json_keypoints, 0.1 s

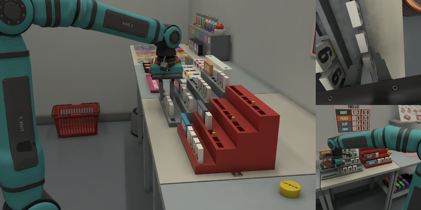R 399 422 47, 0 0 -100, -95 -30 0, 26. Camera 624 -823 432, -19 93 -31, 98 20 -1
{"arm": {"points": [399.1, 421.6, 167.5, 420.8, 428.6, 47.4, 377.2, 414.8, 47.5]}}

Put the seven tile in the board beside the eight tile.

{"arm": {"points": [399.4, 421.7, 167.2, 408.8, 424.8, 47.2, 389.7, 418.8, 47.2]}}
